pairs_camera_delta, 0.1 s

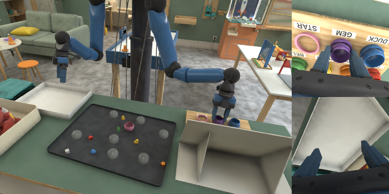R -486 -108 1026, -16 95 28, 55 32 -77, 94. L 371 107 909, -8 91 40, 97 16 -17, 45. Base. Camera 625, 4 -84 -55

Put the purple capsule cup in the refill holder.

R: position x=+0 y=+0 z=+0 | L: position x=+0 y=+1 z=+0 rotation rx=-0.1 ry=+0.1 rz=-0.1 grip=+12 | base forward=+0 left=+0 turn_left=+0.0
